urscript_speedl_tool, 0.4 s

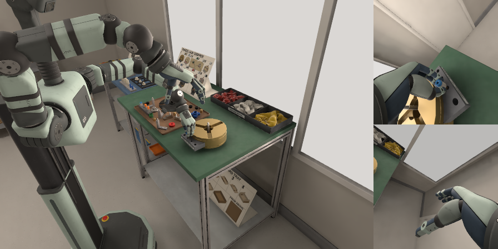R -30 303 601, 0 100 0, 100 0 6, 81, tips 13 -10 103, 18 89 104, 3 89 105, -11 90 102. L -42 686 971, 3 100 -5, -53 6 85, 8, tips 13 -24 105, 20 -46 106, 5 -43 104, -9 -36 47. Base. Camera 762, -4 54 84, 100 7 0

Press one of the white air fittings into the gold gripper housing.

speedl(in_tool([0.000, 0.004, 0.002, 0.00, 0.00, 0.00]), a=5) # right
rq_move(0) # right
set_thumb([0.000, 0.000, 0.000]) # right
set_index([0.000, 0.000, 0.000]) # right
set_middle([0.000, 0.000, 0.000]) # right
set_ring([0.000, 0.000, 0.000]) # right
speedl(in_tool([-0.004, -0.004, -0.015, 0.00, 0.00, 0.00]), a=5) # left
rq_move(255) # left
set_thumb([0.001, -0.006, -0.003]) # left
set_index([0.000, 0.003, -0.001]) # left
set_middle([0.000, 0.003, -0.001]) # left
set_ring([0.000, 0.000, 0.000]) # left
set_base([0.000, 0.000, 0.000])
